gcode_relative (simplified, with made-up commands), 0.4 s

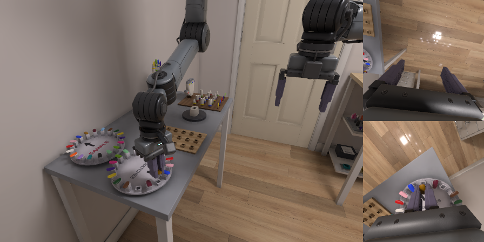R 389 -242 69, 0 0 -100, 92 -38 0, 13. L 202 100 265, 0 0 -100, 0 100 0, 94. Base. Camera 772 13 477, -81 -36 -47, -40 92 -2

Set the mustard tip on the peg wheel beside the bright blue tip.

T1 G91 G1 X-0.7 Y0.1 Z-20.9 A0.0 B0.0 C0.0 S0.2
